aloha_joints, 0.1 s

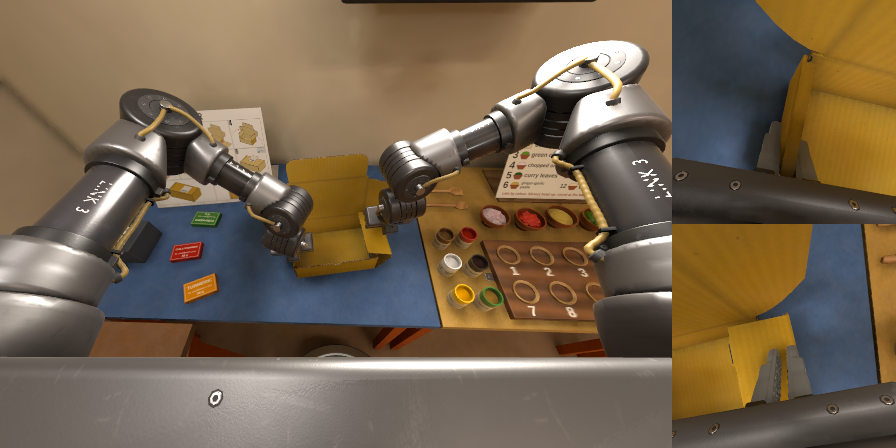R joints 100 14 -118 120 -68 -29 7, 500 -125 102, 42 2 -91, 12 -99 4, 9. L joints 91 7 -125 117 -68 -35 29, 460 121 23, 39 5 -92, 14 -99 0, 9. Torso joints 740. Base. Head 0 54. Camera 120 0 626, 58 0 -81, 0 -100 0
[1.593, 0.117, -2.187, 2.049, -1.195, -0.610, 0.499, 0.08, 1.744, 0.248, -2.067, 2.101, -1.184, -0.502, 0.118, 0.08, 0.740, 0.000, 0.000, 0.000, 0.001, 0.951]

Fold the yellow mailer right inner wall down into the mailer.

[1.575, 0.090, -2.218, 2.038, -1.219, -0.683, 0.547, 0.00, 1.748, 0.186, -2.072, 2.102, -1.213, -0.527, 0.196, 0.09, 0.738, 0.000, 0.000, 0.000, 0.002, 0.951]
